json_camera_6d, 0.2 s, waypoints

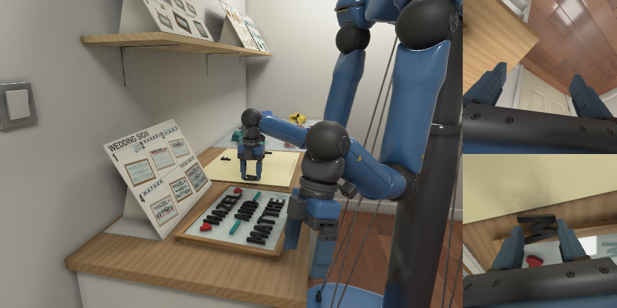R 76 85 1179, 1 96 29, 94 8 -32, 49. L 138 195 586, -15 98 16, 30 20 -93, 94. Base. Camera 463, -2 -96 -28
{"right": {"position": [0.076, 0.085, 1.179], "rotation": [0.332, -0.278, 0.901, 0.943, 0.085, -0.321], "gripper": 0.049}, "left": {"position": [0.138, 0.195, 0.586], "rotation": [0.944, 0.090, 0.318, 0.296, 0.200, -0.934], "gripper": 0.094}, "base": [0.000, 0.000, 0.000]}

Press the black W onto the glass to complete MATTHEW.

{"right": {"position": [0.106, 0.096, 1.139], "rotation": [0.340, -0.269, 0.901, 0.940, 0.087, -0.329], "gripper": 0.039}, "left": {"position": [0.138, 0.195, 0.586], "rotation": [0.944, 0.090, 0.318, 0.296, 0.200, -0.934], "gripper": 0.094}, "base": [0.000, 0.000, 0.000]}
